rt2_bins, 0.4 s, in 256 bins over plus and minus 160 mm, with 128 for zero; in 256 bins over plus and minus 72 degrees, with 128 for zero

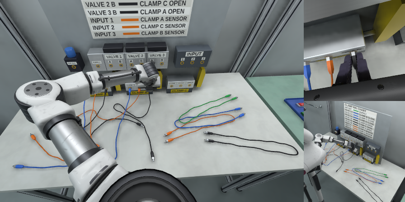R 827 -28 70, 51 0 -86, 0 -100 0, 13. Base. Head -4 48. Camera 249 -6 602, 67 -5 -74, -7 -100 0

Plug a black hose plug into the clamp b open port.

0 128 129 128 128 128 128 189 128 128 128 128 128
